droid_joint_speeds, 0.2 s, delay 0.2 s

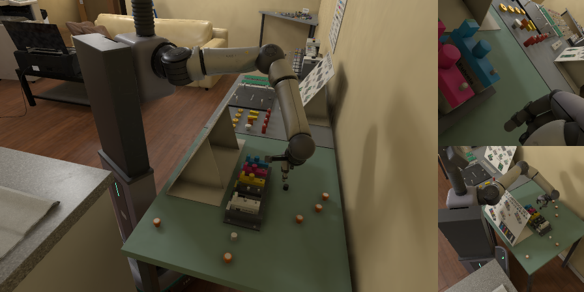R joints 104 42 -62 88 -94 89 15, 220 -510 890, 0 1 -100, 77 63 0, 22, tips 13 15 104, 13 63 106, 5 36 62, -8 34 55. Torso joints 828. Base. Camera -425 -857 1465, 58 60 -56, 73 -69 2

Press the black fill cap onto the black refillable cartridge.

[-0.01, 0.02, 0.01, -0.02, 0.00, 0.00, 0.02, 0.73, 0.000, 0.000, 0.000, 0.000, 0.000, 0.000, 0.000, 0.000, 0.000, 0.000, 0.000, 0.000, 0.000, 0.000, 0.000, 0.00]
